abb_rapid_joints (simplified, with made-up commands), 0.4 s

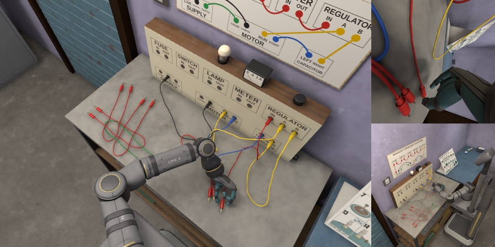R joints -72 100 -82 99 47 79 34, 392 -25 827, -62 -26 -74, 38 -92 1, 15, tips 13 20 104, 13 59 105, 5 36 62. Torso joints 544. Base. Camera 143 -58 1739, 40 32 -86, 62 -79 0
MoveAbsJ [-72.0,100.4,-82.2,98.8,47.3,79.1,33.5], v10, fine, tool0;
g_MoveTo 15.1;
Set_thumb [12.5,19.9,104.5];
Set_index [13.0,59.0,105.2];
Set_middle [5.4,36.2,62.1];
Set_torso [543.7];
Set_base [0.0,0.0,0.0];

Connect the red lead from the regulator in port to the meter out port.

MoveAbsJ [-71.8,101.3,-80.3,97.9,48.3,78.2,35.1], v40, fine, tool0;
g_MoveTo 15.0;
Set_thumb [12.9,19.5,104.4];
Set_index [13.0,59.2,105.1];
Set_middle [5.4,36.2,61.8];
Set_base [0.1,0.0,0.0];
